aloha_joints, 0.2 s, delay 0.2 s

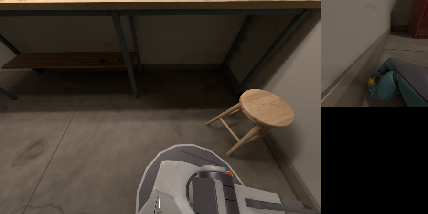R joints 78 60 239 -67 -32 146, 127 -782 18, 25 -61 -75, -93 -37 -1, 3, tips 15 30 122, 16 64 122, 7 32 70, -8 28 65, -16 31 57. Torso joints 24. Base. Camera 21 194 993, 54 20 -82, 34 -94 0
[1.367, 1.040, 0.239, -1.177, -0.566, 2.545, 0.03, 0.015, 0.030, 0.122, 0.016, 0.064, 0.122, 0.007, 0.032, 0.070, -0.008, 0.028, 0.065, -0.016, 0.031, 0.057, 0.024, 0.000, 0.000, 0.000]

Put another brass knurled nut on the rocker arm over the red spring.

[1.392, 1.064, 0.190, -0.993, -0.581, 2.230, 0.00, 0.016, 0.043, 0.117, 0.017, 0.052, 0.120, 0.007, 0.032, 0.070, -0.009, 0.029, 0.063, -0.016, 0.031, 0.058, 0.024, 0.000, 0.000, 0.000]
